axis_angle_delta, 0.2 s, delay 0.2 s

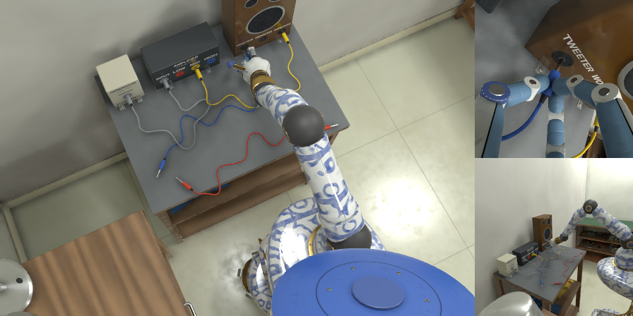R 719 1 58, 79 -14 -60, 15 -90 40, 6, tips 0 -15 146, 7 3 143, -8 8 146. Base. Camera -1 332 1570, 27 -11 -96, -36 -93 0

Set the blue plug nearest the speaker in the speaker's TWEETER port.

position: 1.5 0.2 0.1; rotation: -0.35 0.84 -0.41 1.2; gripper: 0.0; thumb: 0.0 0.8 -0.4; index: -0.3 -0.1 -0.1; middle: 0.7 -0.7 -0.4
base: 0.0 0.0 0.0
